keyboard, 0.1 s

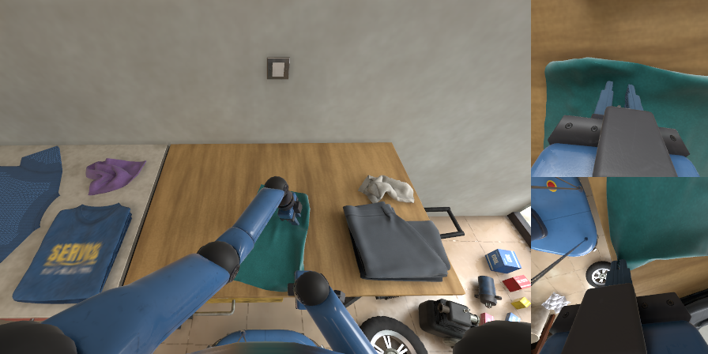R 109 809 184, 0 98 21, 1 -21 98, 3. L 119 833 450, 37 93 0, -25 10 -96, 25. Base. Head 0 52. Camera 1652, 0 78 62, 100 0 0

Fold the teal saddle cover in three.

R> s1 z3
